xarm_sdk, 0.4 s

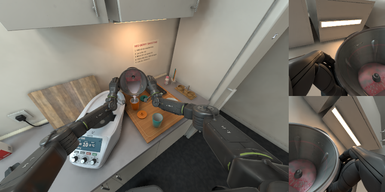R 760 -105 271, 93 24 -29, 30 -1 95, 58, tips 7 3 104, 13 74 105, 3 74 106, -11 73 102, -23 72 92. L 760 106 271, 93 -24 -29, -30 -1 -95, 59, tips 7 -2 104, 14 -74 105, 3 -74 105, -11 -73 102, -23 -74 92. Base. Head -7 43. Camera 143 -10 705, 72 -9 -69, -12 -99 0
right.set_servo_cartesian([759.7, -104.9, 270.7, 107.1, -4.7, 103.2])
right.set_gripper_position(617)
right.move_thumb(7.4, 2.6, 103.9)
right.move_index(13.1, 73.5, 105.2)
right.move_middle(2.8, 73.8, 105.6)
right.move_ring(-10.7, 72.5, 101.9)
right.move_little(-23.5, 72.2, 92.1)
left.set_servo_cartesian([760.3, 106.3, 270.9, -107.0, -4.6, -103.1])
left.set_gripper_position(622)
left.move_thumb(7.2, -2.3, 103.9)
left.move_index(13.7, -73.7, 105.4)
left.move_middle(2.8, -73.9, 105.4)
left.move_ring(-10.5, -73.4, 102.4)
left.move_little(-22.8, -74.3, 91.9)
base.move(0.0, 0.0, 0.0)
head.move(-6.9, 43.0)

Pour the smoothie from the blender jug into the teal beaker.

right.set_servo_cartesian([769.1, -97.5, 269.9, 111.8, -5.2, 103.1])
right.set_gripper_position(463)
right.move_thumb(15.0, 43.7, 95.9)
right.move_index(16.7, 55.7, 104.1)
right.move_middle(3.7, 64.3, 104.2)
right.move_ring(-10.4, 68.0, 101.5)
right.move_little(-23.4, 71.8, 92.2)
left.set_servo_cartesian([768.9, 99.7, 270.2, -111.9, -5.4, -102.7])
left.set_gripper_position(467)
left.move_thumb(15.1, -44.3, 95.2)
left.move_index(16.9, -54.1, 104.1)
left.move_middle(3.6, -65.6, 104.1)
left.move_ring(-10.2, -69.7, 102.3)
left.move_little(-22.7, -73.6, 92.5)
base.move(0.0, -0.1, 0.0)
head.move(-6.8, 43.0)
